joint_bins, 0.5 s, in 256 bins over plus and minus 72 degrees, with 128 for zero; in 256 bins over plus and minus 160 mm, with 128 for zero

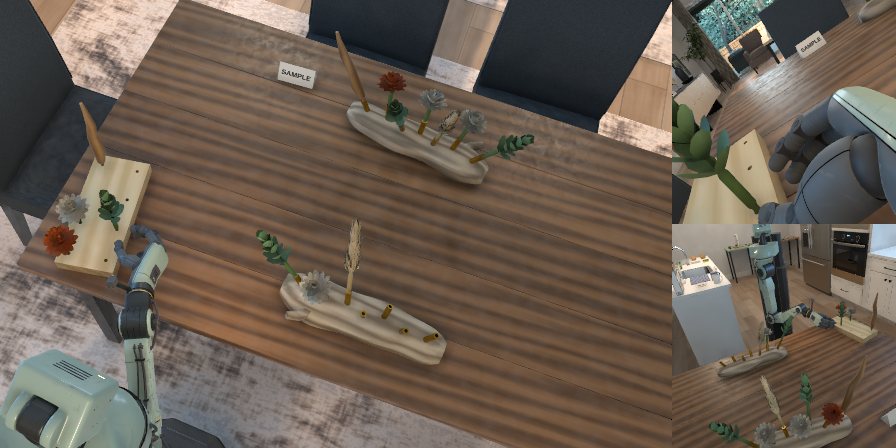R joints -59 -5 127 -4 -50 80, 343 496 73, -8 92 -37, 100 8 0, 30, tips 20 32 149, 31 81 150, 8 81 150, -13 49 79. Torso joints 439. Camera 146 -364 1746, 35 31 -89, 78 -62 9

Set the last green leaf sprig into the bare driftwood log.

120 138 118 118 126 137 66 128 128 128 128 128 128 128 128 128 128 128 128 128
